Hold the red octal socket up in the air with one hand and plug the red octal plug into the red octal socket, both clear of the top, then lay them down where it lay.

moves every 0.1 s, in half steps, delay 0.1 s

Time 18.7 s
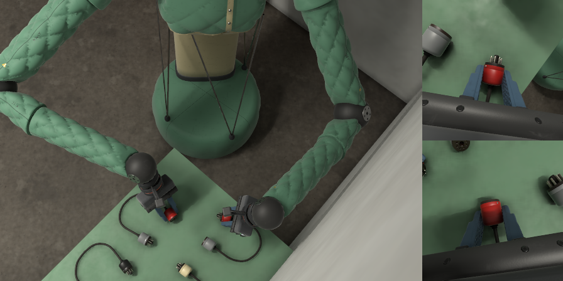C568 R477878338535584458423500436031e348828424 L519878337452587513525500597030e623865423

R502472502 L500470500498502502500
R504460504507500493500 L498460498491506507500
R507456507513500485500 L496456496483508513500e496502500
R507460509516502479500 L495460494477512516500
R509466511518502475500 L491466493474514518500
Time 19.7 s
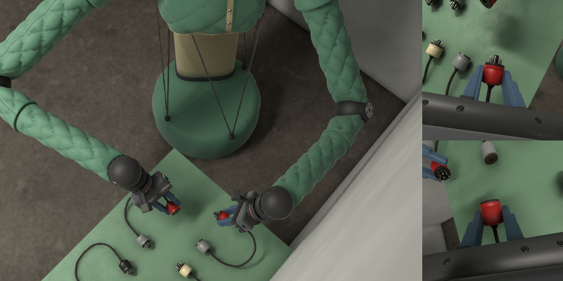C568 R480864341559577476427537442031e344825427 L515863333434575497538536585030e625866427

R511484511520500474500 L487484493472514520500
R513484509520500476500e504514504 L489484493472514518500
R513486509520502476500e506514502 L489486493472514518500e479524516
R515488509520502476500 L487488493472514520500e475526516
R513488509518502475500 L484488495474514520500
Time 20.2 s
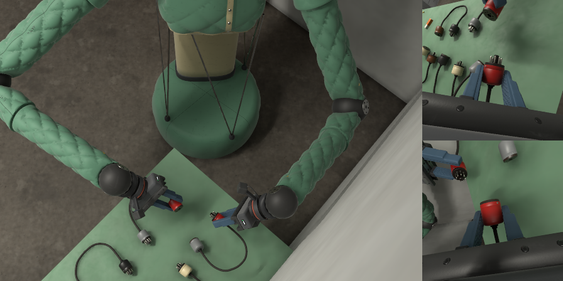C568 R483860344577563489440565454031e344828431 L511860330420559489539565565030e622873433

R513488507518502473500 L484488495472514520500
R513490509520502476500 L484490495472514520500
R515490507520502476500 L484490497474514520500
R518490505518502473500 L484490497472514520500
R520492506518502475500 L480490496472514518500
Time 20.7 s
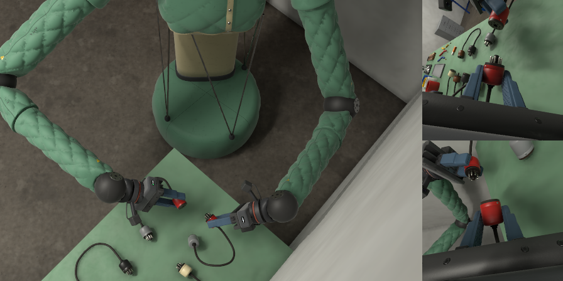C568 R486858345588547497455583467031e345834433 L506858329410542488533584544030e618877436

R518492505518502475500 L478492498474514518500
R518494503518502477500 L480492500477512516500
R518494503516502481500 L482494503481510515500
R516494501509502487500 L486494503485508511500
R514496501507500491500 L490494505489506507500
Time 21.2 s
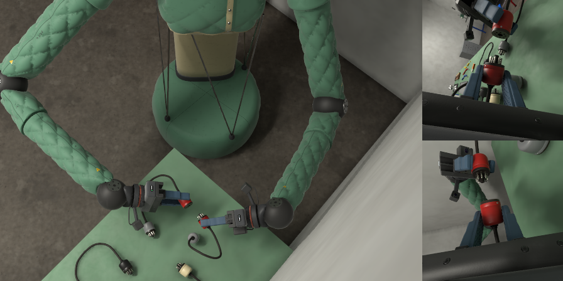C568 R490856345596526501474595482031e350844436 L501856328403525492523595519030e610882438

R510496501504500494500 L494496504494502504500
L500496502498500502500
L502496502
hold
L502498504
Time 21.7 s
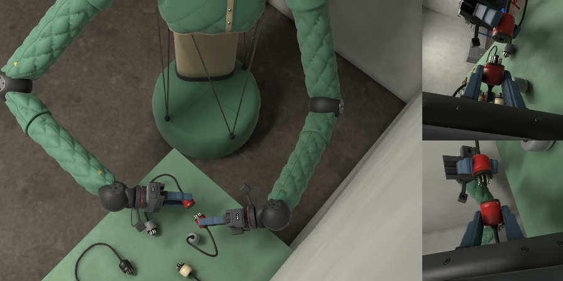C568 R492856345598522501479597486031e352847437 L499856328402521493520597514030e607883439

L499498508
L495498514
L490500521500498500500
L488500525
L490498519
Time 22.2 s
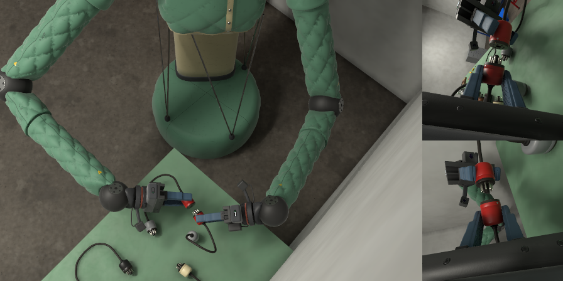C568 R492856345598522501479597486031e352847437 L497857331403521492520597514030e608884440

L493498513e486508503
L495496512
L495496512
L495496510
L495496512
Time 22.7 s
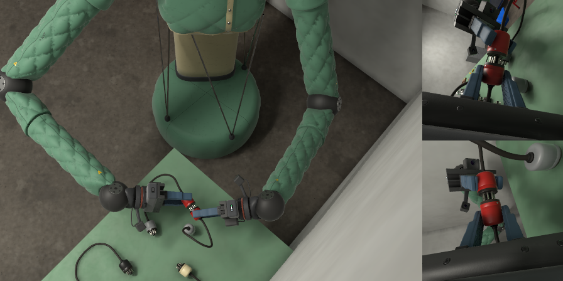C568 R492856345598522502479597486031e352847436 L495857334403521492520597514030e607886443

L499496510
hold
L500496506500502502500
hold
hold
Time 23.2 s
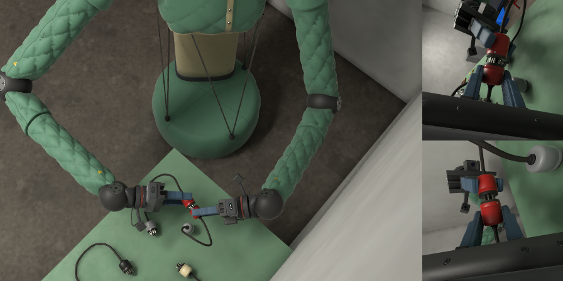C568 R492856345598522502479597485031e352847436 L495857335403521491520597515030e607887443

L497496510
L495496514
L493496515
L491496517
L488496519500510502500
L486496519500516502500
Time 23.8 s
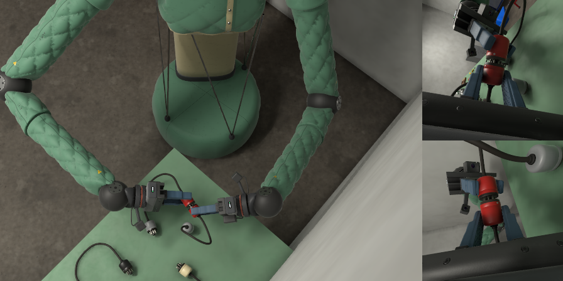C568 R492856346597522503479597485031e352847437 L494857336403521491520597515030e607887444

L489496517496504498500
L493496515494488498500
R507496493 L493496517504490504500
L491498517511502511500
L489498515505516506500
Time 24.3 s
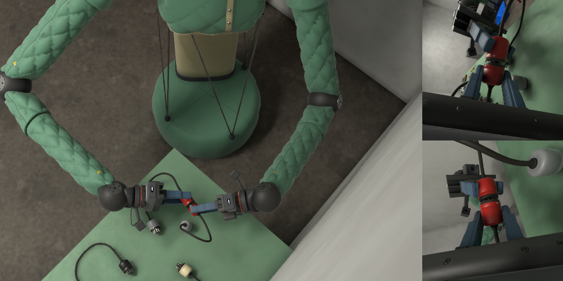C568 R491856346598522503479597486031e352847437 L494856337403522487520597515030e608888446

L489496513496522500500
L491496513492508495500
L493496515494492496500
L493494517502492502500
L493496515511502509500
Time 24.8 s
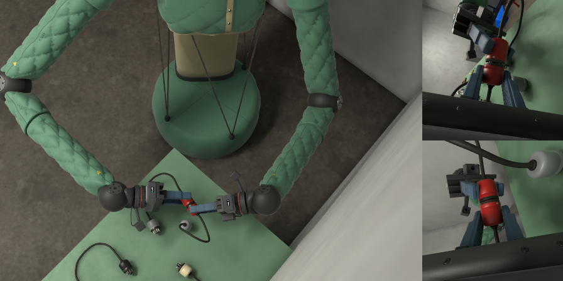C568 R491856346598522503479597486031e352847437 L493857338403522487521597514030e608888446

L489498513505514506500
L489496513498520500500
L491494513492508495500
L493494515492494495500
L493494517498496500500
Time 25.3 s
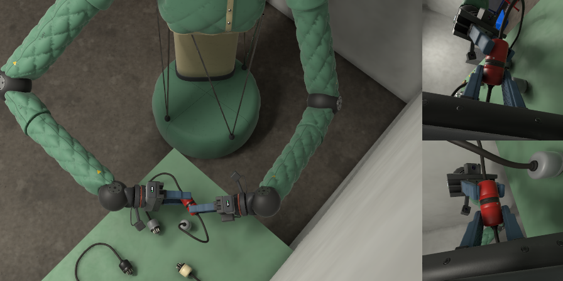C568 R491856346598522503479597486031e352847437 L493857338403522492520597514030e608887444

L491496515504506504500
hold
L491498513502506502500
hold
hold
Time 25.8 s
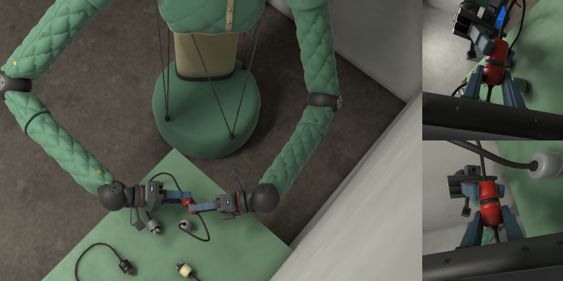C568 R491856346598522503479597486031e352847437 L493857338403521490519597515030e608887445

hold
L495496508
L500496500
L504496494e487496487
L508496495e489496489
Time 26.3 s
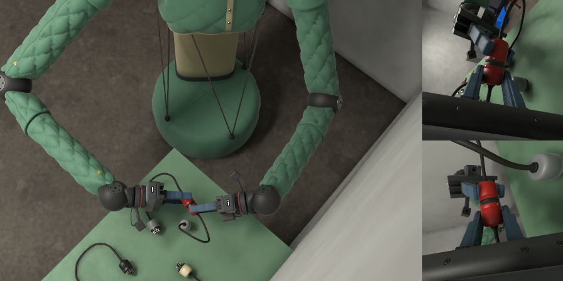C568 R492856345598522502479597486031e352847437 L493857337403521491519597515030e608887445

L506496496e493498491
L506496498
hold
hold
L502498502
hold
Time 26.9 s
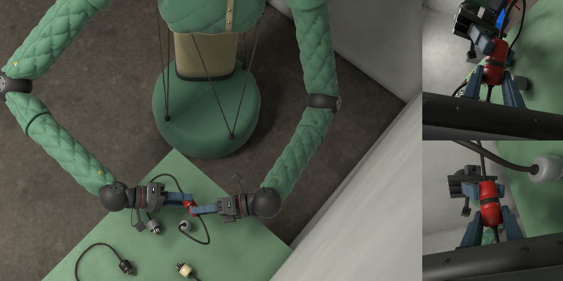C568 R492856345598522501479597486031e352847436 L493857336403521492519597515030e607887444

L502496502
hold
L502496502500500500530
hold
hold
hold
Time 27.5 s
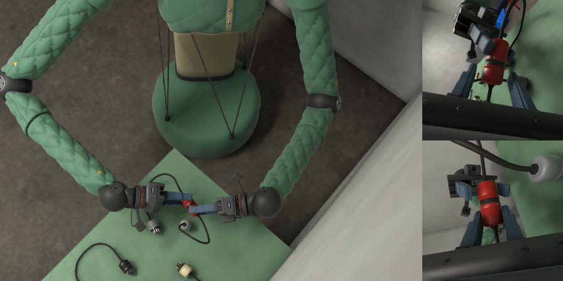C568 R492856345598522501479597486031e352847437 L493857337403521492519597515060e607887444

L504498502
L516494501
L534490503
L552482506
L567472511
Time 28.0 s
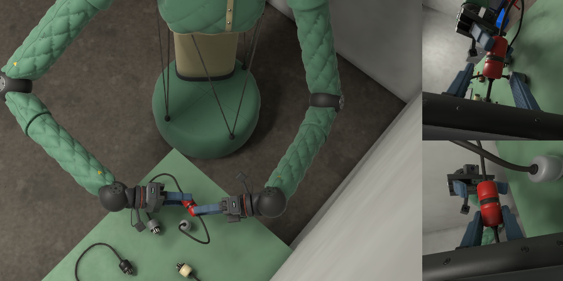C568 R492856345598522502479597486031e352847436 L498856337403521492520597515060e609886444

R496496500496500506500 L571460514
R490498497489498513500 L565452517
R482500495482498521500 L555450516e528488500
R479500492478498526500 L545452518
R479500492478498528500 L531460513
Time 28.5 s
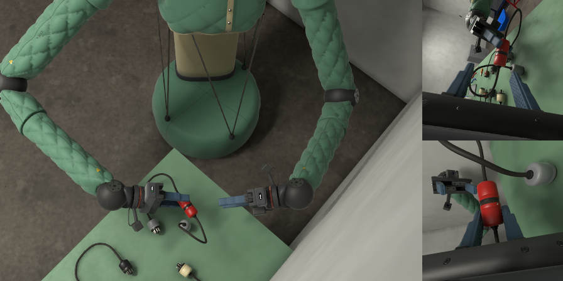C568 R489857344594533500468592477031e350842435 L515844340403521492520597515060e621883447

R479500492478498528500 L523470510
R481502492475498530500 L515482507
R481502492475498530500
R482504495476498528500
R484504495476498528500
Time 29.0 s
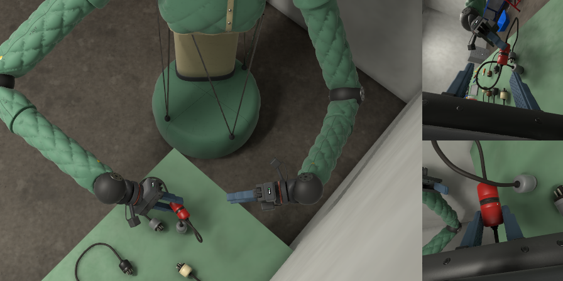C568 R483858341582557491445572458031e345830431 L519839342403521492520597515060e625881448

R484504495477500530500
R486504495477500530500
R490506497476498528500
R490506497476498528500
R492508497478498528500
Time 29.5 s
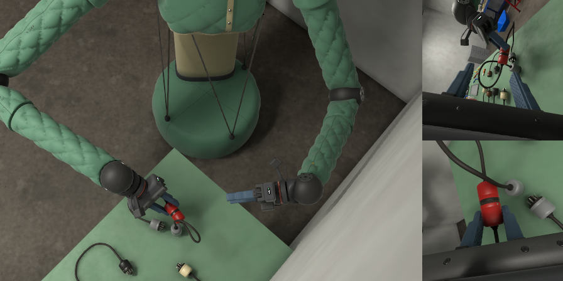C568 R479861339562575476429540443031e343823428 L519839342403521492519597515060e625881448

R494508498477498530500
R494510500475498530500
R494508498476498528500
R498508500480498524500
R500506502484500521500
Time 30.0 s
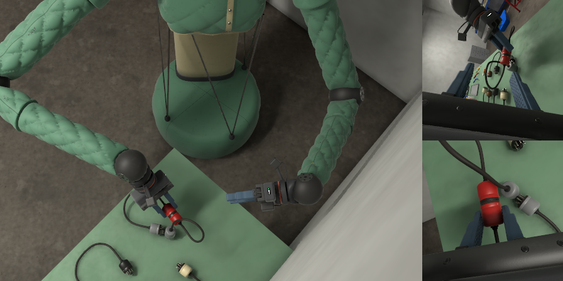C568 R477864338543582461424510436031e345822425 L519839342403521492519597515060e625881448

R500502502489500513500
hold
hold
hold
hold
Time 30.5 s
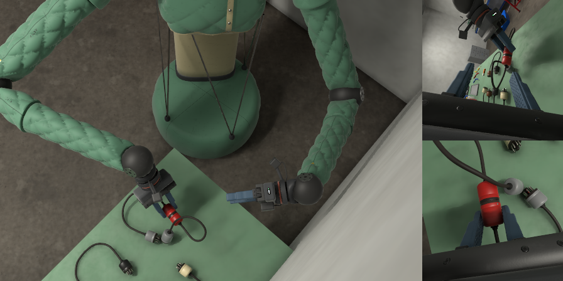C568 R476865338536582456423500436031e346823423 L519839342403521492519597515060e625881448

hold
R504518502500502502500
R504540502e512516495
R502544502
R500534500500500500500
